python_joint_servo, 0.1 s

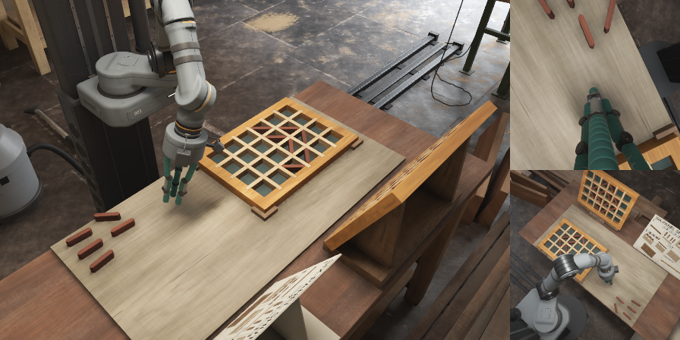R joints -36 62 25 116 -41 45 60, 459 -140 75, -7 -30 -95, -96 -24 15, 21. Torso joints 653. Base. Camera 1186 -592 963, -50 52 -69, 72 70 1
arm.servo_j([-0.627, 1.083, 0.437, 2.027, -0.708, 0.779, 1.041])
arm.gripper.move(0.021)
torso.move(0.653)
base.move(0.000, 0.000, 0.000)

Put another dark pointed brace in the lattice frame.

arm.servo_j([-0.534, 1.139, 0.410, 2.074, -0.713, 0.676, 0.892])
